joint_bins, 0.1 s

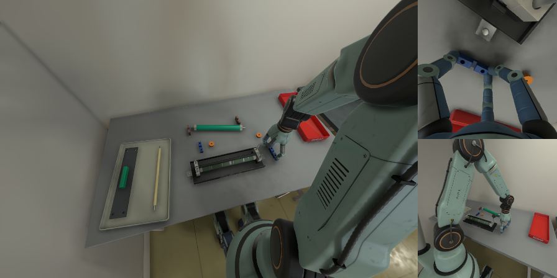R joints 28 11 126 10 34 -36, 312 -177 16, 1 0 -100, 100 0 1, 37, tips 0 -62 147, 6 6 146, -7 6 146. Torso joints 153. Base. Head -14 56. Camera 51 193 591, 54 -14 -83, -24 -97 0

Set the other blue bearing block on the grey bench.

128 128 128 128 128 128 85 128 126 127 128 128 128 128 128 128 128 128 128 128 128 128
